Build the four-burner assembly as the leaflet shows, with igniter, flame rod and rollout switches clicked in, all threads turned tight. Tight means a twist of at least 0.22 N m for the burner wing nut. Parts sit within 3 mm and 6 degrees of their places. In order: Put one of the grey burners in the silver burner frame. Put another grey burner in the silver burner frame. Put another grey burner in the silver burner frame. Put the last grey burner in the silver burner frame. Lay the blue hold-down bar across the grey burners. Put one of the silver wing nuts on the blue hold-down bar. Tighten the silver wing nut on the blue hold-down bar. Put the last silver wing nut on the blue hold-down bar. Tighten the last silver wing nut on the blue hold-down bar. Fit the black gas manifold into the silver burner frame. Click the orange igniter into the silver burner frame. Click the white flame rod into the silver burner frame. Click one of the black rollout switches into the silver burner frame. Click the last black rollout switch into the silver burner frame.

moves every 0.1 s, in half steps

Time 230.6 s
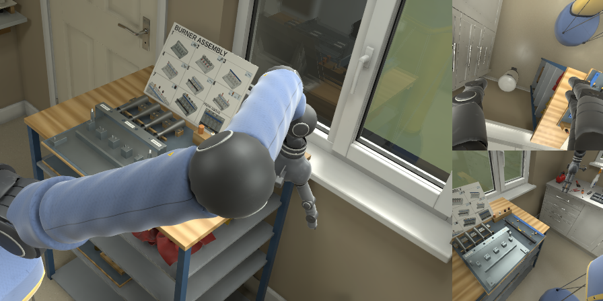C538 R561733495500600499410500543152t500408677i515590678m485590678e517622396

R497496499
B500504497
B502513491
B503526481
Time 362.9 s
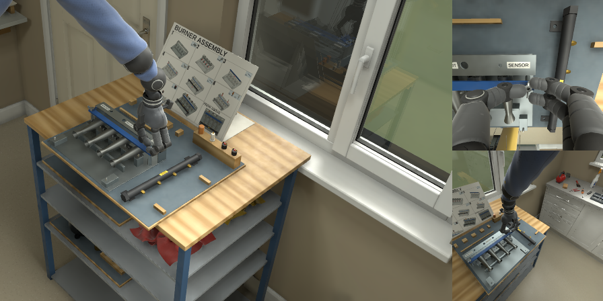C538 R473785604500600500570500428003t500487658i515512660m485512660e403614562

Rt500498501i500499500m500495500
Rm500499499
Rt500505496i500494496m500495496
Rt500512492i500488493m500490493
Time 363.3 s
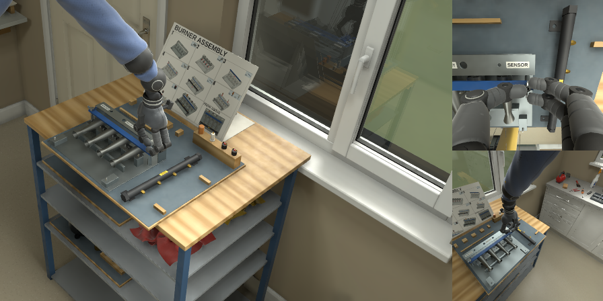C538 R473785604500600500570500428000t500489656i515510659m485509659e404614562

Rt500517489i500484490m500485491
Ri500486491
Rt500517489i500485491m500485491
R497496499500524500500i500484491
R497498499500568500500
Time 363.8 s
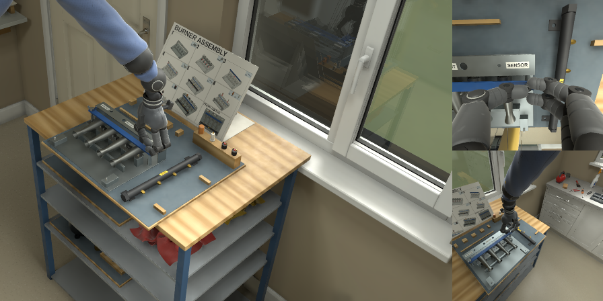C538 R473785604499600500565500424000t500490657i515509659m485509659e404615560

R496498497500600500500t500516489m500484491
R496498497499612498500
R497498499499612498500e540526455
R497498499500610500500
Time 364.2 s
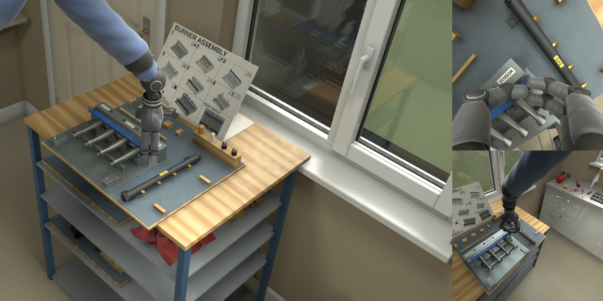C538 R473785604500600500494500400000t500490657i515509660m485509659e411617548

R497498499498608501500
R497498499498608501500
R497498499498608501500e539536462
R497498499500610500500
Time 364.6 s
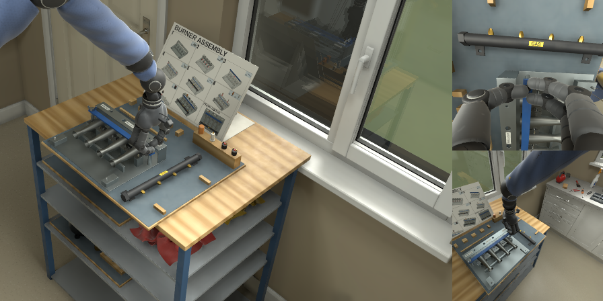C538 R473785604500600500425500434000t500490657i515509660m485509660e418622536

R497498499498610501500
R499498498499606503500
R499498498499606503500e538544468
R499498498500606500500
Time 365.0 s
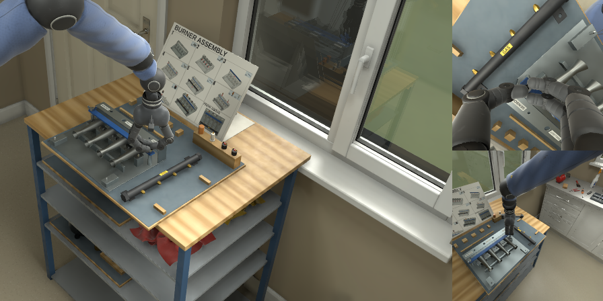C538 R472785604500600500400500507000t500490657i515509660m485509660e425629526

R499498498500608500500
R499498498501606502500
R499498498501606502500e532548475
R499500498501604502500
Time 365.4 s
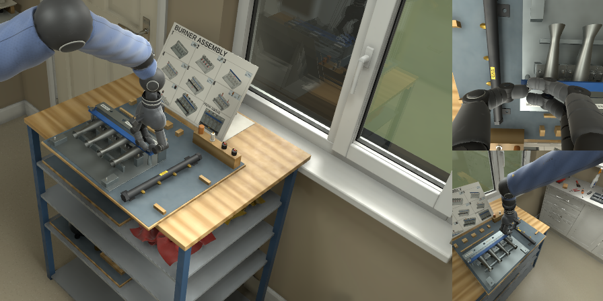C538 R472785604501600500427500569000t500490657i515509660m485509660e431636519

R499500498501604502500
R500498496501604502500
R500500496501602502500e524544481
R500500496501600502500
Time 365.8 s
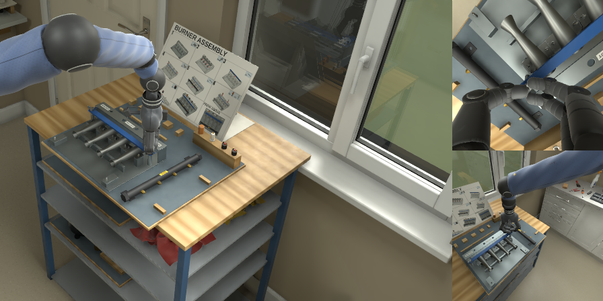C538 R472785604500600500505500600000t500490657i515509660m485509660e436645513

R498500496500600500500
R498500496500602500500
R498500496503602501500
R497500495502594499500
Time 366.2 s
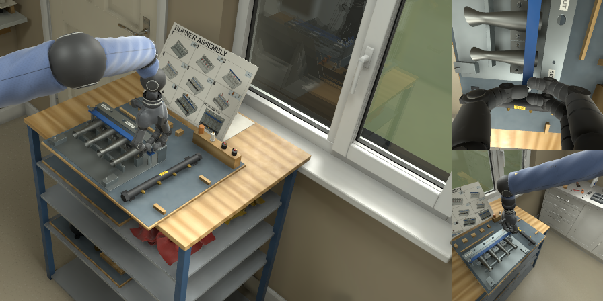C538 R473785604500600499565501576000t500490657i515509660m485509660e439653508

R497500495500564500500
R497500495500534500500
R497500495502518499500
R497500495502516499500
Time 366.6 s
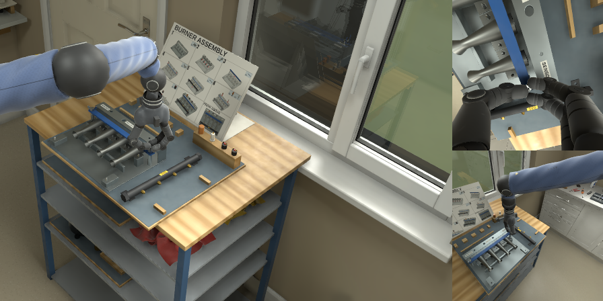C538 R473785604500600500591501543000t500490657i515509660m485509660e441656507

R497500495502516499500
R497500495500516500500
R497500495500516500500
R497500495501516497500
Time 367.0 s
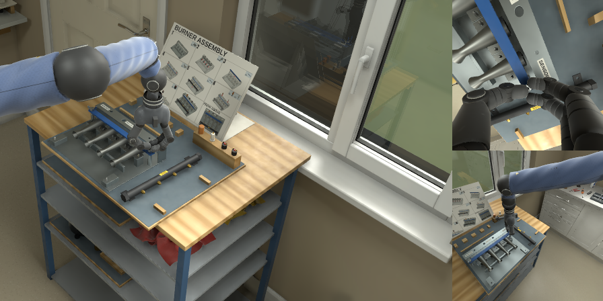C538 R473785604499600500595501531000t500490657i515509660m485509660e441658506

R497500495501516497500
R497500495500516500500
R497500495500516500500
R497500495502516499500e512532492
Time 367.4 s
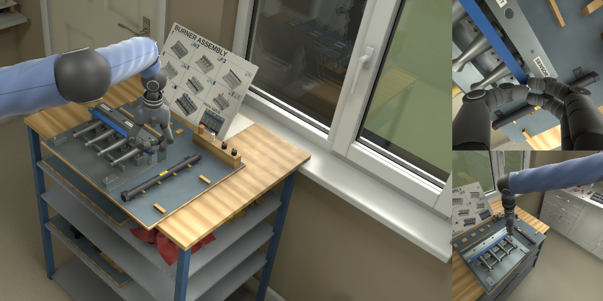C538 R473785604499600500598501519000t500490657i515509660m485509660e442659506

R497500495501516497500e521558483
Re520556490
R497500495500504500500
hold
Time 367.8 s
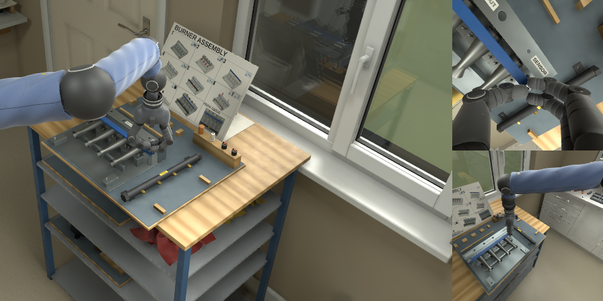C538 R473785604499600500599501511000t500490657i515509660m485509660e445667503

hold
R497494495501498497500t500511493i500490494m500489494
R497486495501496497500t500503499i500497499m500497499
R497476495501484497500t500499500i500501500m500501500
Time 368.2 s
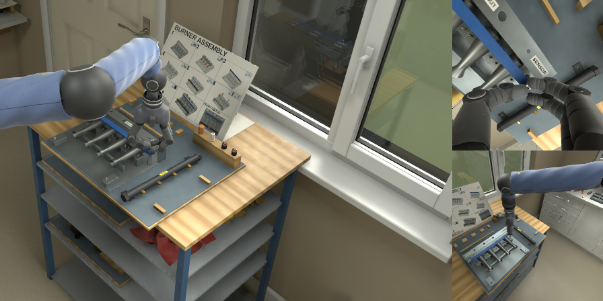C538 R473785604499600500599501511000t500489658i515509660m485509660e444667503

R496466496502466499500
R496472496500436500500t500498499i500501499m500502499
R496488497500414500500t500493500i500507500m500507500
R500500500500404500500t500491501i500509500m500509500
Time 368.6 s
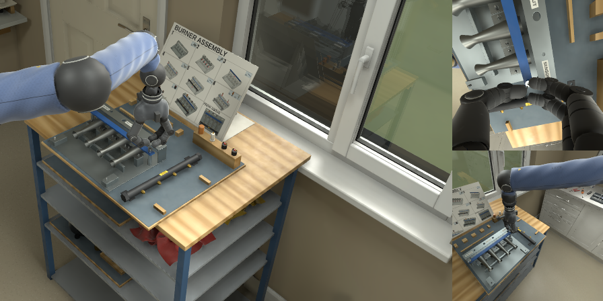C538 R472781604500600500581500558005t500485657i515513660m485513659e443662503

R502498499502402499500
R499496498502400499500t500496501
R498494496502400499500i500502500
R496496497500400500500
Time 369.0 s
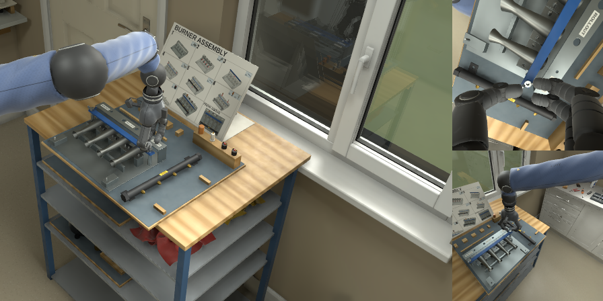C538 R473781604500600500520500598016t500480658i515518660m485518660e440656505

R498496496500400500500
R499498498502398499500
R499498498502398499500
R496496497500398500500
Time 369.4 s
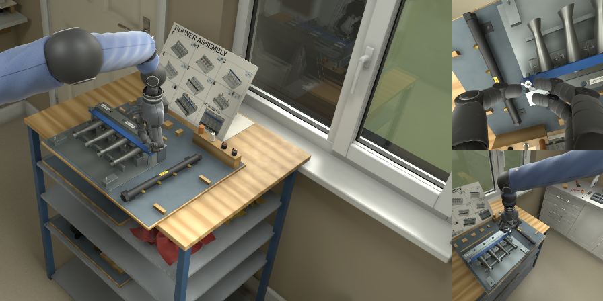C538 R473781604500600500447500585016t500480658i515519660m485518660e437649508

R496494497500398500500
R499496498502398499500
R499496498502398499500
R499496498502398499500
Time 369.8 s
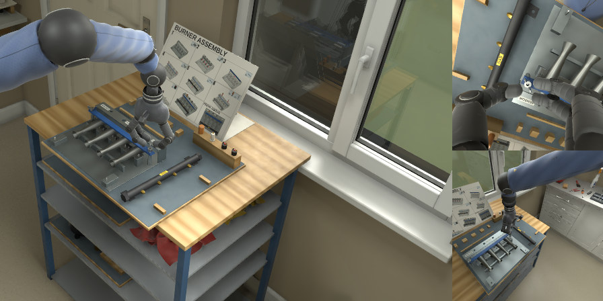C538 R473781604500600500403500526016t500480658i515519660m485518660e433641513

R499496498502398499500
R499496498500398500500
R496496497500394500500
R496496497502394499500
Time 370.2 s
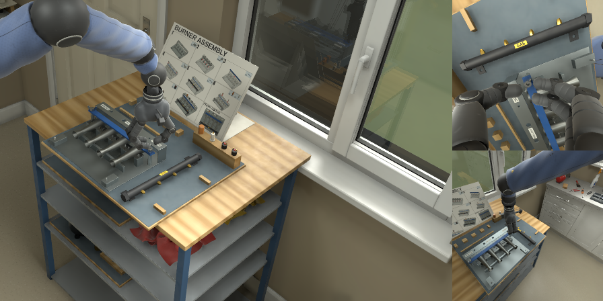C538 R473781604500600499413499451016t500480658i515519660m485518660e428633519

R498496496502394499500
R498496496502394499500
R499496498502394499500
R497496499500394500500e472472552
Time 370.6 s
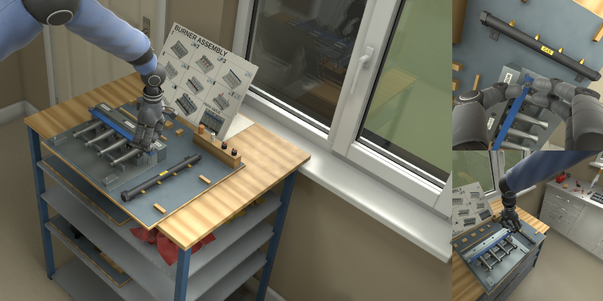C538 R473781604500600500474500404016t500480658i515519660m485518660e422625527

R497496499500394500500
R499496498502394499500
R498496496502394499500
R498496496502394499500
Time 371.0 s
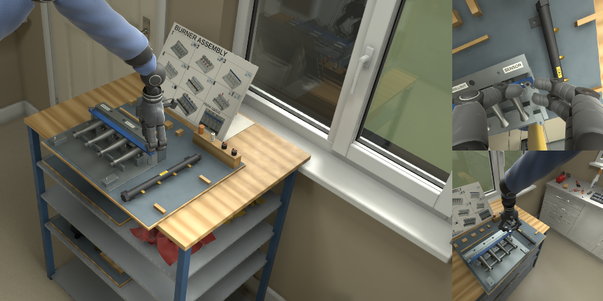C538 R473781604500600500550500413016t500480658i515519660m485518660e415618538

R496498497500394500500
R498498496500394500500
R499504498500394500500
R499514498500390500500
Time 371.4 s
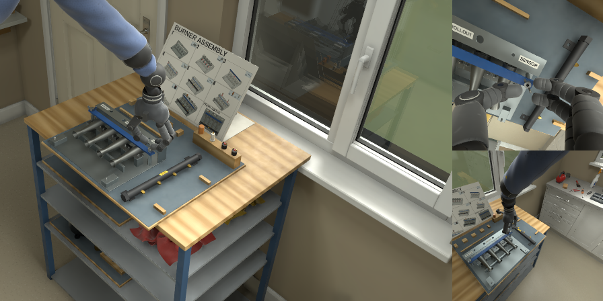C538 R473782604500600499597500475016t500480658i515519660m485518660e408614550

R498522496501410502500t500506500i500495500m500496500
R498516496503454501500
R498508496i500495500m500496500
Rt500500501i500495500m500496500
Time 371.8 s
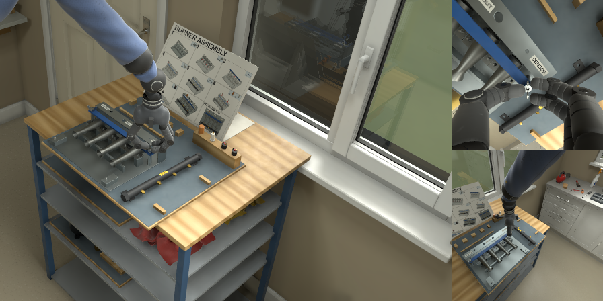C538 R473786604500600500600500506007t500484659i515514660m485514660e407615556

Rt500498500i500495500m500496500
R497496499500500500500i500495500m500496501
Ri500495500m500495501
Rt500505498i500498498m500498498
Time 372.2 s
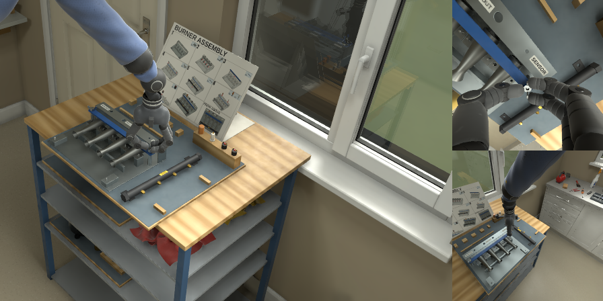C538 R473785604500600500600500506005t500483659i515510661m485511661e407615556

Rt500512494i500493495m500493495
R496498497500520500500t500518489i500488491m500488491
R499496498500564500500t500519488i500485491m500485491
R499496498500596500500t500520487i500484490m500484490
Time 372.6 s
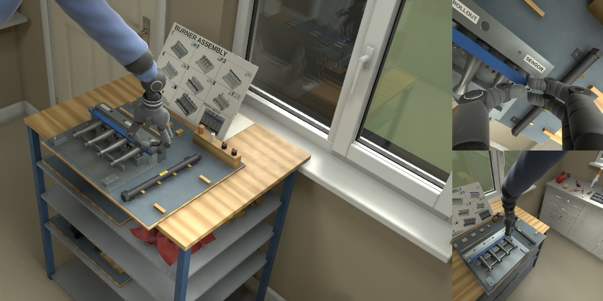C538 R472786604499600500599501485002t500485658i515509659m485511660e409616553

R499498498499608498500
R499498498499610498500m500483490
R499498498499610498500
R498498496499610498500
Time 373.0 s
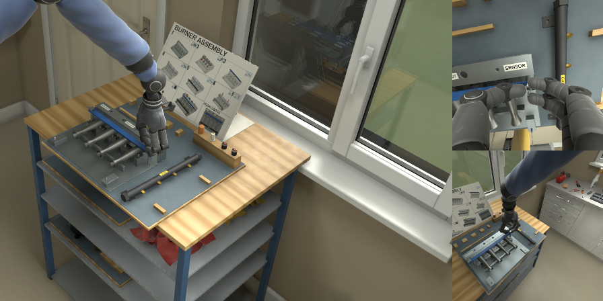C538 R472786604499600500550501413002t500486658i515509660m485511660e416620540

R498498496499610498500
R498498496500610500500
R498498496498608501500
R498498496498606501500e533540477
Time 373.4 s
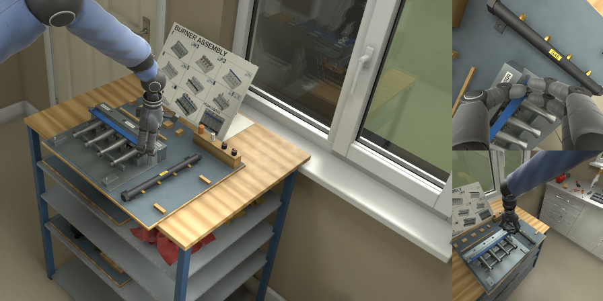C538 R473786604500600501472501404002t500486658i515509660m485511660e423627529

R496498497497606499500
R496498497498604501500
R496498497498606501500
R498498496498604501500
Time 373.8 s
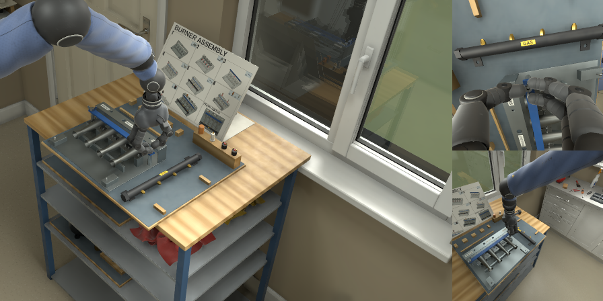C538 R473786604501600501413501451002t500486658i515509660m485511660e429634521

R496498497499604503500
R496498497499606503500
R496498497499606503500
R496498497499604503500
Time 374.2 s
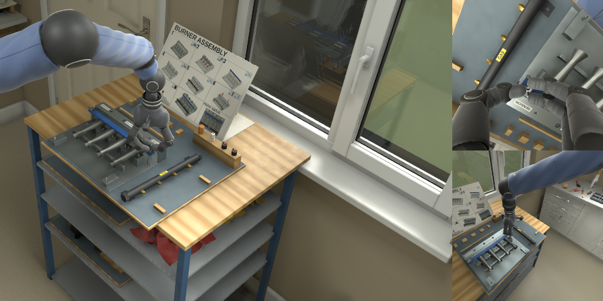C538 R473786604501600500404501527002t500486658i515509660m485511660e434642514

R496498497501600502500
R497498499501600502500
R497498499501600502500
R497498499501602502500
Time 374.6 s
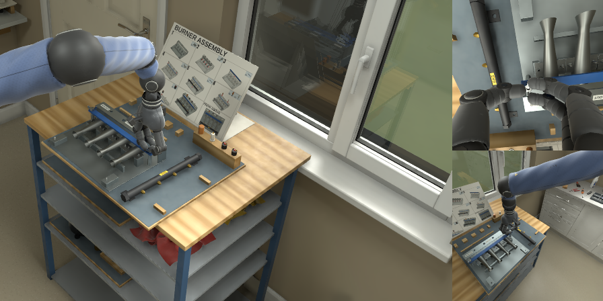C538 R473786604501600500447501585002t500486658i515509660m485511660e438650510

R499498498501600502500
R499498498501600502500
R499498498503600501500
R499498498503602501500
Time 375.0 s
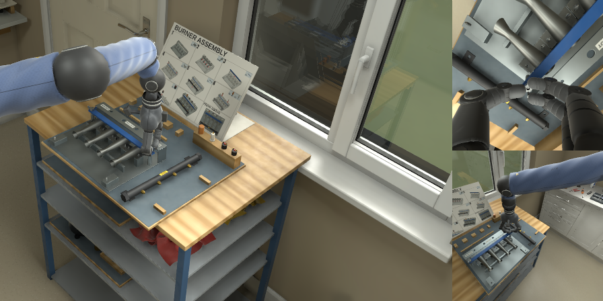C538 R472786604500600499518501598002t500486658i515509660m485511660e441658506

R499498498503602501500
R499498498501602502500
R499498498500600500500
R499498498502586499500t500520486i500484491m500484491
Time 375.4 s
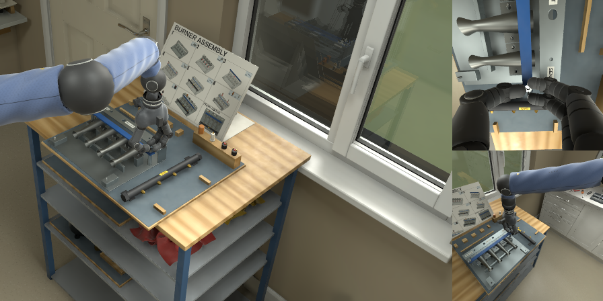C538 R472786604499600499580501560002t500486658i515509660m485511660e444664504

R498498496502558499500
R500498496502536499500
R500500496501528497500
R500500496501526497500
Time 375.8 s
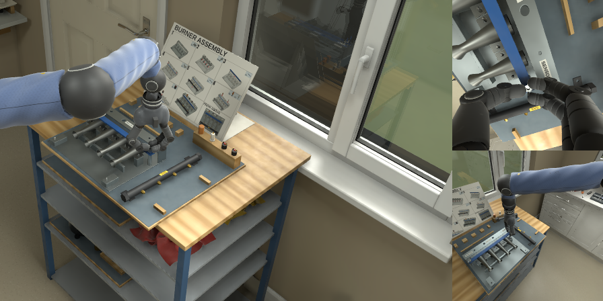C538 R472786604499600500593501538002t500486658i515509660m485511660e444667503

R500500496502526499500
R500500496502528499500
R500500496499528498500
R500500496499526498500e509528500
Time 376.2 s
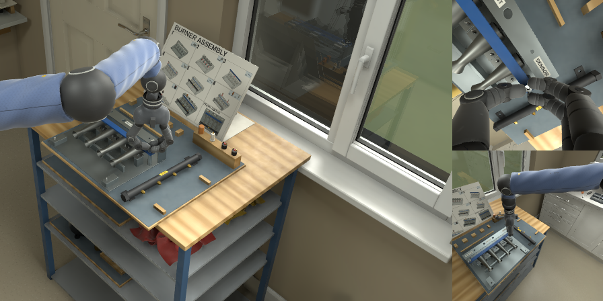C538 R472786604499600499599501516002t500486659i515509660m485511660e445668503

R498500496501518497500e511536495
R500500496501508497500
hold
hold
R500494496t500515490i500488494m500488494
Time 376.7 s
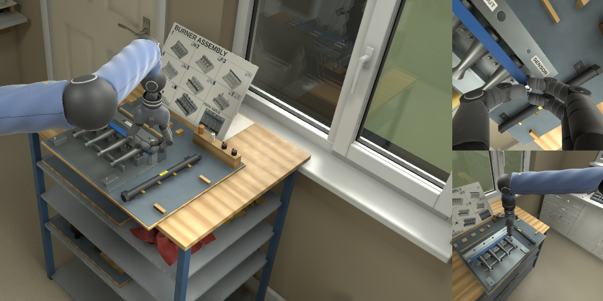C538 R472786604499600500600501509002t500486659i515509660m485511660e446673502

R500486496t500504497i500496498m500496498
R500476496502484499500t500499500i500501500m500501500e493476504
R497466495502464499500i500501500m500500499e486454507
R496468496501438497500t500499499i500502500m500502500e487458511
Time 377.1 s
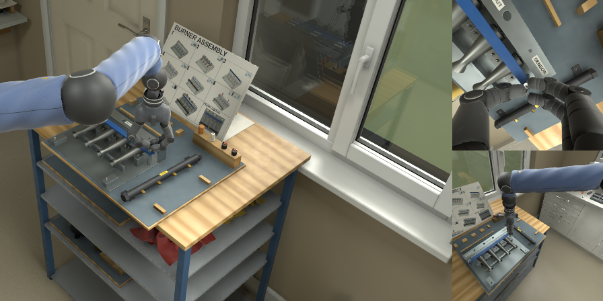C538 R473782604499600500598501521002t500485659i515509660m485511660e444667501

R496486497501414497500t500493500i500510500m500508500e492472515
R500498500500404500500t500494500m500508500
R502500499500402500500
R499498498502402499500
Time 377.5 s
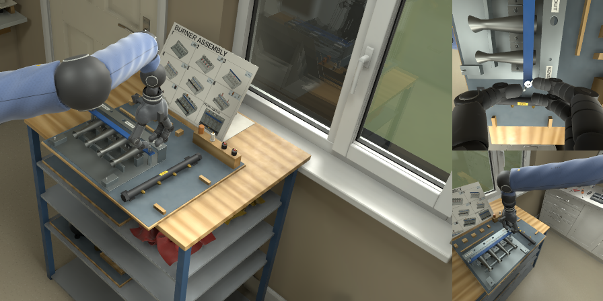C538 R473781604500600499570500572016t500479659i515517660m485518660e442661504

R496494497502402499500
R496494497500398500500
R497496499500398500500
R499498498500398500500
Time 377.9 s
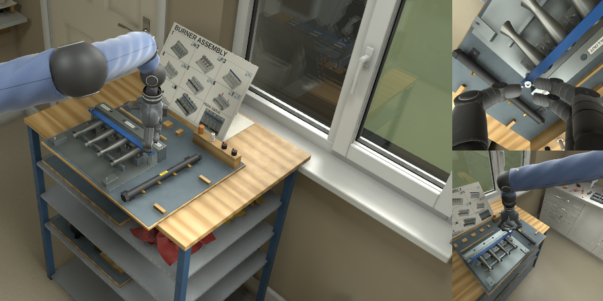C538 R473781604500600500494500600018t500479659i515519660m485519660e440654506

R498498496500398500500
R498496496502396499500
R499496498502398499500
R499496498500398500500
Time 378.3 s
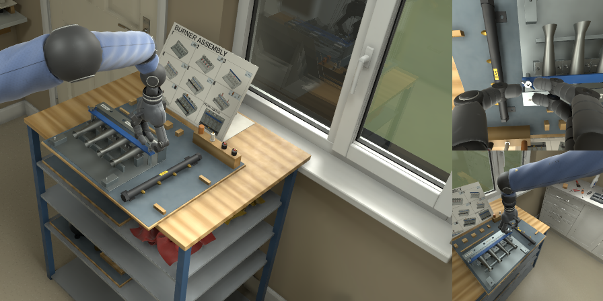C538 R473781604500600500427500569018t500479659i515519660m485519660e436647509

R497496499500398500500
R499496498502398499500
R498496496502398499500e481466530
R498496496500400500500
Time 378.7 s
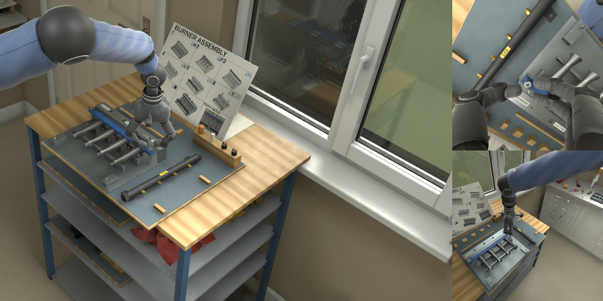C538 R473781604500600500400500499018t500479659i515519660m485519660e432639515

R497494499500400500500
R497496499502396499500
R499496498502396499500
R498496496500394500500
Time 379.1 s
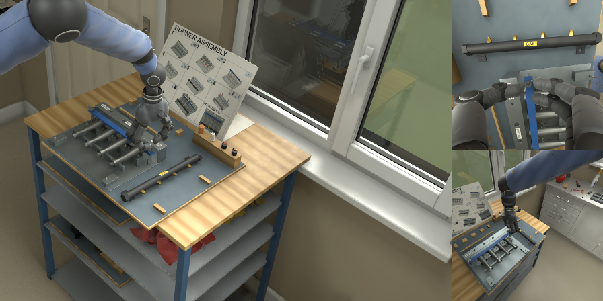C538 R473781604500600500428500430018t500479659i515519660m485519660e427630522

R498496496500394500500
R496498497502392499500
R496496497503394501500
R499496498501394502500
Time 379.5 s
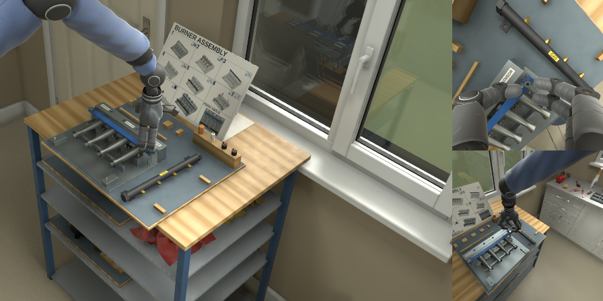C538 R472781604500600500499500400018t500479659i515519660m485519660e420623530

R501496497500394500500
R499496498502394499500
R496496497502392499500
R496496497502392499500
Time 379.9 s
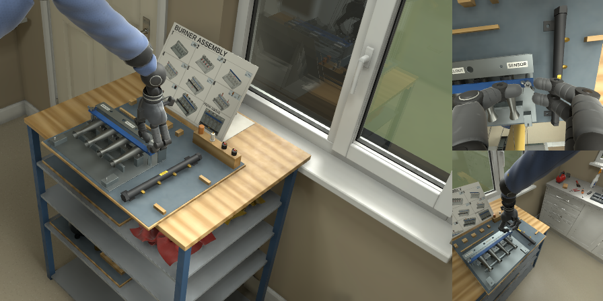C538 R473781604500600500570500429018t500479659i515519660m485519660e413617541

R498504496500392500500
R498516496500392500500
R499522498502406499500t500506500i500495500m500495500
R498516496502448499500
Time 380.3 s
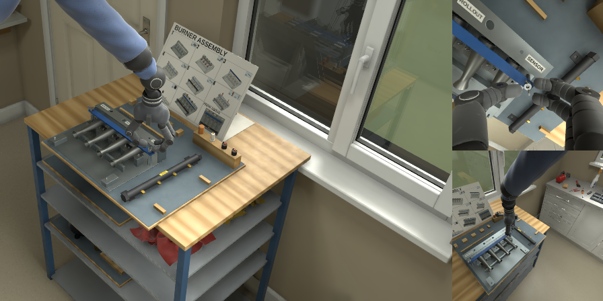C538 R473784604500600500600500498016t500480659i515518660m485518660e408615553

R498508496t500506500i500495500m500495500
Rt500504500i500495500m500495500
Rt500499500i500495500m500495500
Ri500495500m500495500
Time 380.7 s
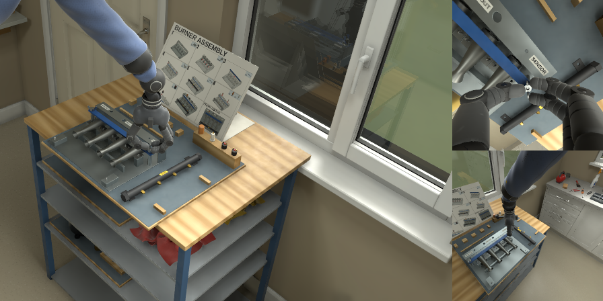C538 R473786604500600500600500504005t500484659i515512660m485513661e408615554

Ri500495500m500500499
Rt500507496i500496497m500495497
Rt500514492i500492494m500490494
R496496497500516500500t500518489i500489492m500486492
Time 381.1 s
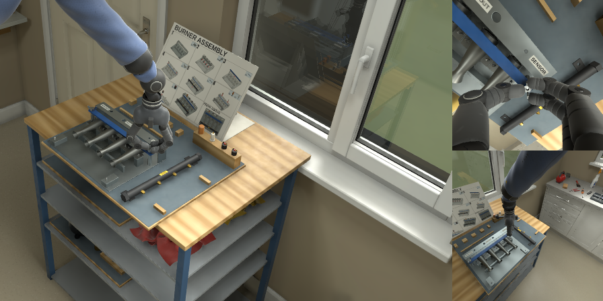C538 R473786604500600500600500504003t500485658i515508659m485512660e408616554

R499496498500556500500
R499496498500592500500t500518488i500487492m500484491
R499496498500606500500t500520487i500486491m500483490
R498496496500608500500i500485490
